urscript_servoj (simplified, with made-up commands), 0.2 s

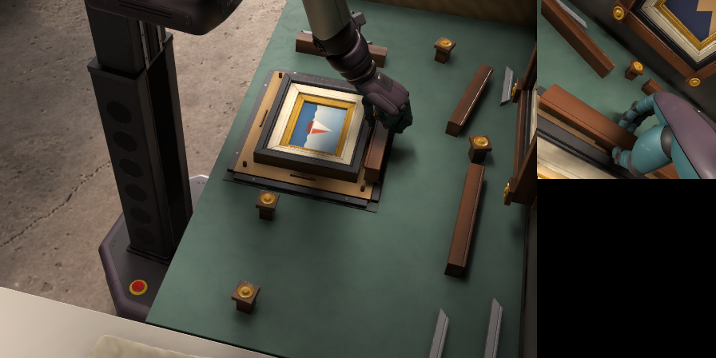R joints 34 62 28 123 9 -34 -42, 463 -3 65, -2 1 -100, 99 12 -2, 25, tips 15 27 124, 23 66 126, 7 66 125, -10 42 56, -22 42 51. Torso joints 852. Base. Camera 629 -1014 1043, -25 61 -75, 93 38 0
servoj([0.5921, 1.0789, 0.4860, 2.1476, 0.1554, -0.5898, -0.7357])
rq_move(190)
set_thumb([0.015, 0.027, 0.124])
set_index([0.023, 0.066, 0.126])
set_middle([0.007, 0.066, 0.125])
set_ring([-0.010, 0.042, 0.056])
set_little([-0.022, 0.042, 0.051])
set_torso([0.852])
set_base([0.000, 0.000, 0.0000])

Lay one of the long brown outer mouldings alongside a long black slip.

servoj([0.6326, 1.0995, 0.4956, 2.1656, 0.1048, -0.6136, -0.7259])
rq_move(229)
set_thumb([0.017, 0.048, 0.117])
set_index([0.023, 0.055, 0.122])
set_middle([0.006, 0.055, 0.121])
set_little([-0.021, 0.042, 0.051])
set_base([0.000, 0.000, -0.0001])
